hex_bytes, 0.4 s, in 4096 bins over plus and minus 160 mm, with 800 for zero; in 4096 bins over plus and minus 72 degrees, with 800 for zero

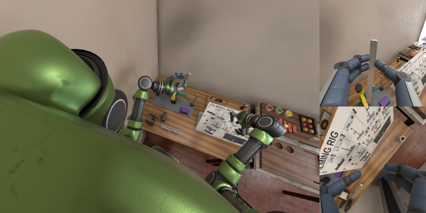R 464 709 208, 8 100 1, 32 -2 -95, 46, tips 0 -32 129, 12 31 131, -12 31 131. L 141 544 437, 81 17 57, 54 18 -82, 8, tips 0 11 144, 12 -14 146, -12 -14 145. Base. Camera 1029, 0 90 43, 100 0 0

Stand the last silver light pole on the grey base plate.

800800800800800800A288008008008008008008008008005865B080F91382B7B1FFF800800800800800800800800800800800800
